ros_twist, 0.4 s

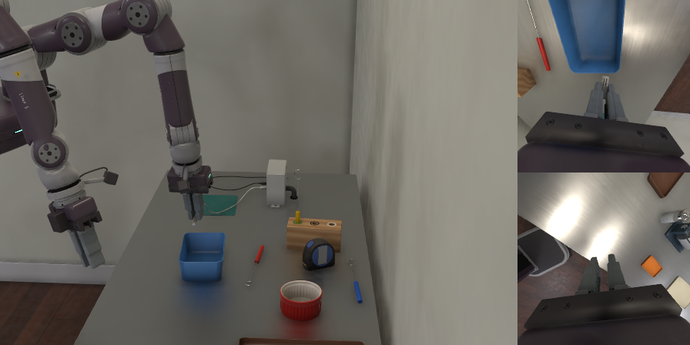R 472 -65 175, 27 8 -96, 94 -24 25, 18. L 419 334 102, -2 20 -98, -95 -32 -4, 10. Base. Camera 1365 -920 817, -49 79 -36, 85 52 0

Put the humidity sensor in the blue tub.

right_twist: {linear: {x: 0.000, y: -0.002, z: 0.000}, angular: {x: 0.00, y: 0.00, z: 0.00}}
right_gripper: {position: 0.018}
left_twist: {linear: {x: 0.105, y: -0.046, z: 0.001}, angular: {x: 0.50, y: 0.24, z: 0.02}}
left_gripper: {position: 0.000}
cmd_vel: {linear: {x: 0.000, y: 0.000}, angular: {z: 0.000}}
